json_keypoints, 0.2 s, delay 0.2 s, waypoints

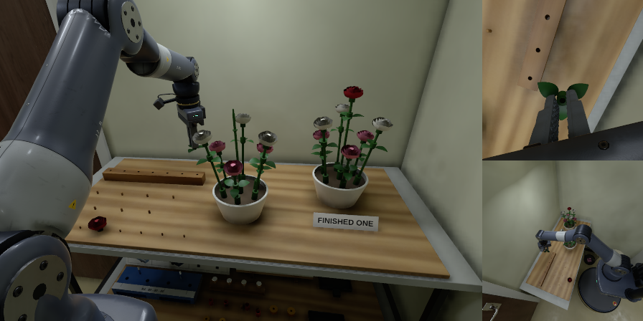R 663 -95 128, 1 0 -100, 89 46 1, 13. Base. Camera -108 -255 477, 88 1 -48, -1 -100 -4
{"arm": {"points": [662.0, -95.4, 247.8, 648.3, -102.4, 127.7, 677.2, -87.5, 127.9]}, "base": [0.0, 0.0, 0.000]}

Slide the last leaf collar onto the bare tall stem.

{"arm": {"points": [643.7, -108.7, 348.0, 630.7, -114.0, 228.0, 656.9, -101.9, 228.1]}, "base": [-0.4, 0.2, 0.000]}
